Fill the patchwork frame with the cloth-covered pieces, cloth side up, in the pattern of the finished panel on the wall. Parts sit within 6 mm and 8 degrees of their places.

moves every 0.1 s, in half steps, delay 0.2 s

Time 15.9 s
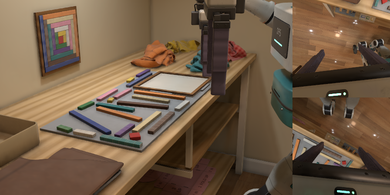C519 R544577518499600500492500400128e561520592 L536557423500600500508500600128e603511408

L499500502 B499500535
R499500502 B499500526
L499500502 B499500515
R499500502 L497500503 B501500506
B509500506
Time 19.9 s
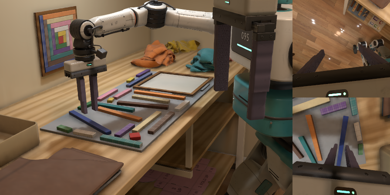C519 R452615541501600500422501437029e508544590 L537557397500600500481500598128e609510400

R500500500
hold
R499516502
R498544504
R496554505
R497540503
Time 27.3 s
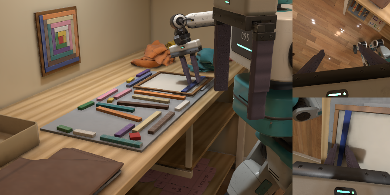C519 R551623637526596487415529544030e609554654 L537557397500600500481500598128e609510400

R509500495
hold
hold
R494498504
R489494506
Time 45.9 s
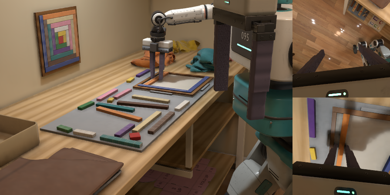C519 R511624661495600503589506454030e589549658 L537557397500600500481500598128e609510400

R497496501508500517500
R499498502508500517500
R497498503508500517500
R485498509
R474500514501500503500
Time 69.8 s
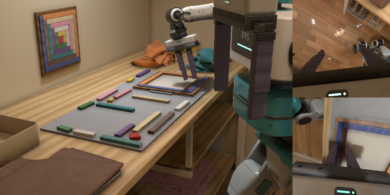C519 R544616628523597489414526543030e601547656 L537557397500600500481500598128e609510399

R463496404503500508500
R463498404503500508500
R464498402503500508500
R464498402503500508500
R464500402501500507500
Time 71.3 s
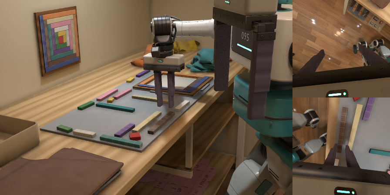C519 R514616547503600499410503544030e518563621 L537557397500600500481500598128e609510400

R495502491
hold
hold
R500522496
R502542492500502500500
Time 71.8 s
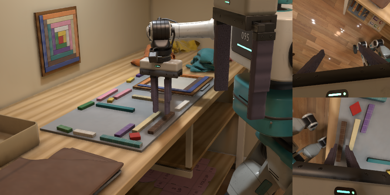C519 R511617539500600500410500543030e513563613 L537557397500600500481500598128e609510400

R501540494
R501528498
R500514500
hold
hold
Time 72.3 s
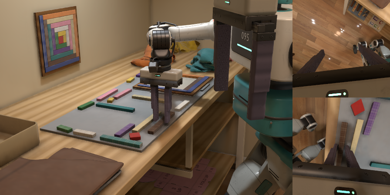C519 R511625538500600500410500544030e514567612 L537557397500600500481500598128e609510400

R500500500500500500484
hold
hold
hold
hold
hold
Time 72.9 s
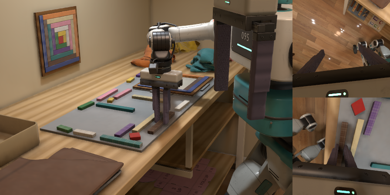C519 R511626538500600500410500544020e514568612 L537557397500600500481500598128e609510400

R500500500500500500491
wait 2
R500480500
R501462503500498500500
R502462519500490500500
R504472539500482500500
R506478560500472500500
R506482573500466500500
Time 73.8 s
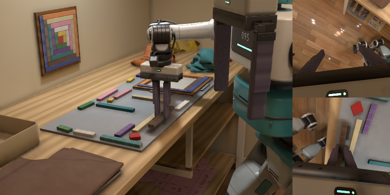C519 R511620539500600500409500541020e514565614 L537557396500600500481500598128e609510400

R506488578501464498500
R507494576501464498500e552488568
R507498576501464498500e558486566
R507498576500464500500
R507496576500464500500
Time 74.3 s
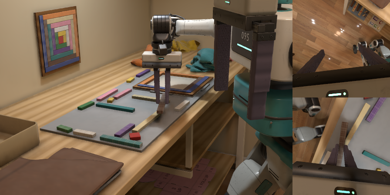C519 R513615559500600499401500511020e526562632 L537557397500600500481500598128e609510399

R506496578502464501500
R506498578502464501500
R507500576500464500500
R507500576501464498500
R507500576503464499500
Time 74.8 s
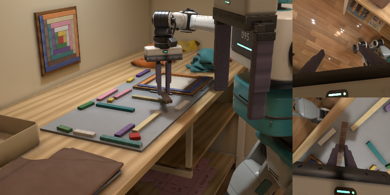C519 R515615580500600499403499477020e545559648 L537557397500600500481500598128e609510399

R507502576502464501500
R507502576500464500500
R506502578500462500500
R504504577502462501500
R507506576502464501500e561490506
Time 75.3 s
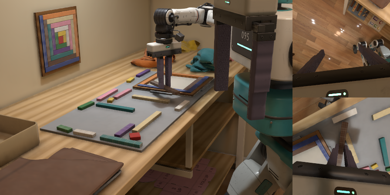C519 R517615601500600499416500445020e567554657 L537557397500600500481500598128e609510399

R507506576500464500500e560492503
R507506576500464500500e555492501
R506506573502464501500e547492499
R505506562502470501500e529496498
R503506546502478501500
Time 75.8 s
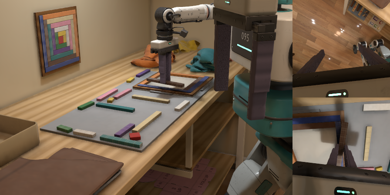C519 R519617623500600499440499420020e585551658 L537557397500600500481500598128e609511400

R502504525502488501500
hold
R500500500
hold
hold
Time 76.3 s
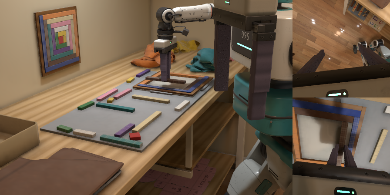C519 R519618633500600500455500411020e591550658 L537557397500600500481500598128e609510399

hold
R497514501503500503500
R496528500503500508500
R501522498
R508508497
R505510498499500497500
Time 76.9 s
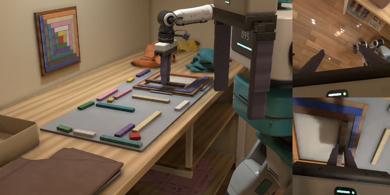C519 R519622633496600501455500411020e591550658 L537557397500600500481500598128e609510399

R500516500497500492510
R497514501497500492500
R497508501
hold
hold
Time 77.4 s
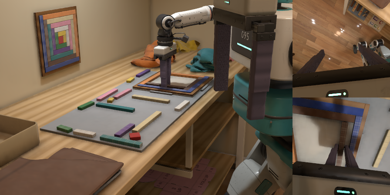C519 R519625633500600500455500411030e590550658 L537557397500600500481500598128e609510399

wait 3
R500498500492500503500
R499496502485500509500
R499496502482500510500
R500496500482500510500
R500496500482500510500
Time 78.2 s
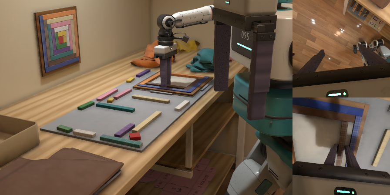C519 R519624633497600494455494411030e593549658 L537557397500600500481500598128e609510399

R498496499483500508500
R499496497483500508500
R497498497485500509500
R491498485490500507500
R488500474
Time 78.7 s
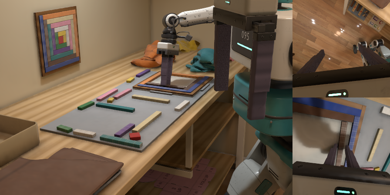C519 R519623633489597478456475414030e600549657 L537557397500600500481500598128e609510399

R488500474
R490500482
R495500491
hold
hold
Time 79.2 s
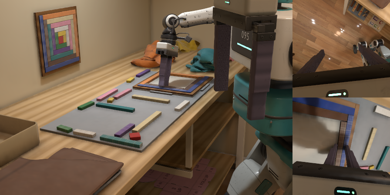C519 R517623628487596474457471415030e599550657 L537557397500600500481500598128e609510399

R503498503
R505494509
R506480511
R506468507500502500500
R500472487501510498500e500508500
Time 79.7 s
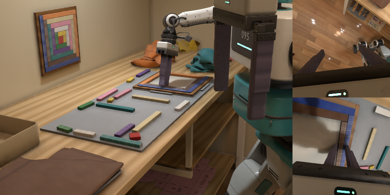C519 R517622629487596474457470415030e600550657 L537557397500600500481500598128e609510399

R494482464503518497500e490506502
R487488446506526496500
R486490434506534496500
R485494427504538495500
R485496427504538495500
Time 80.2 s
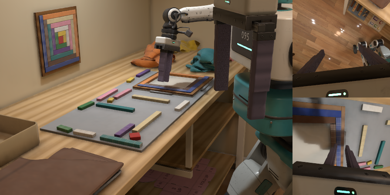C519 R516616620485597479443474422030e599550657 L537557397500600500481500598128e609510399

R485496427504536495500
R485496427503536495500
R485496427503538495500
R485498427503538495500
R485498427501538494500
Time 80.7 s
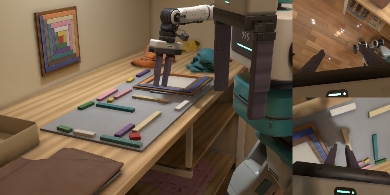C519 R512615600484598489418481446030e581551658 L537557397500600500481500598128e609510399

R484500429501538494500
R484500429502536492500
R485500427502536492500
R485502427501538494500e405514443
R485502427501538494500e415506441
